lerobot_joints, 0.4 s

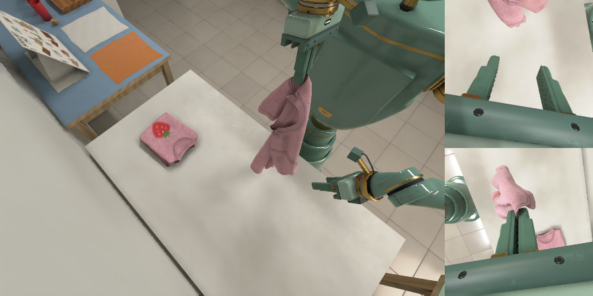R joints 132 21 -84 79 -103 119 -62, 451 -49 602, 21 24 -95, 98 -6 20, 3. L joints 91 53 -83 109 -101 81 -87, 462 149 317, 8 -49 -87, -87 39 -30, 50. Torso joints 400. Base. Camera 786 67 948, -28 -31 -91, -71 71 -2
{"right_j1.pos": 132.0, "right_j2.pos": 21.0, "right_j3.pos": -83.6, "right_j4.pos": 78.8, "right_j5.pos": -102.6, "right_j6.pos": 118.6, "right_j7.pos": -62.2, "right_grip.pos": 2, "left_j1.pos": 91.3, "left_j2.pos": 52.6, "left_j3.pos": -82.8, "left_j4.pos": 108.8, "left_j5.pos": -100.7, "left_j6.pos": 80.9, "left_j7.pos": -86.8, "left_grip.pos": 46, "t1.pos": 400.4, "forward.pos": 0.0, "left.pos": 0.0, "turn_left.pos": 0.0}

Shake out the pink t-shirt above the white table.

{"right_j1.pos": 132.0, "right_j2.pos": 21.0, "right_j3.pos": -83.6, "right_j4.pos": 78.8, "right_j5.pos": -102.6, "right_j6.pos": 118.6, "right_j7.pos": -62.2, "right_grip.pos": 3, "left_j1.pos": 81.9, "left_j2.pos": 59.9, "left_j3.pos": -76.2, "left_j4.pos": 112.9, "left_j5.pos": -91.2, "left_j6.pos": 68.6, "left_j7.pos": -81.4, "left_grip.pos": 46, "t1.pos": 400.4, "forward.pos": 0.0, "left.pos": 0.0, "turn_left.pos": 0.0}
